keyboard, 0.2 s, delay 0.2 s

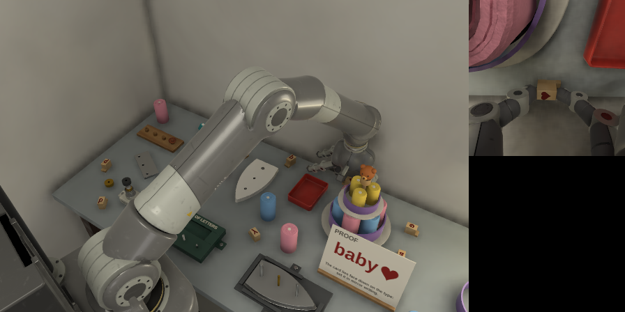R 297 963 864, 10 98 19, -81 -3 59, 24, tips 0 -25 176, 30 119 162, 0 22 178, -30 119 162. Base. Camera 996, -4 70 71, 100 5 0

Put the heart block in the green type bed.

> r15 x17 index 0 -3 3 ring 0 -3 3
